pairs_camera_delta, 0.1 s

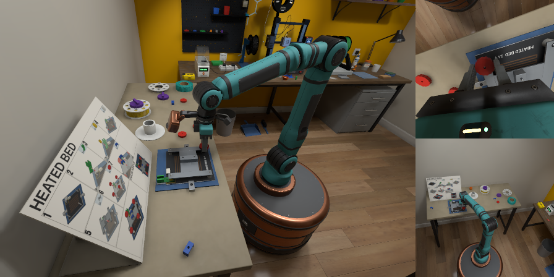R -15 28 811, -6 79 61, 8 61 -79, 40. Camera 563, 6 -79 -61

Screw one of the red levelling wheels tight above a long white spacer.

position x=+0 y=+1 z=+0 rotation rx=-0.2 ry=+2.8 rz=+2.1 grip=-6
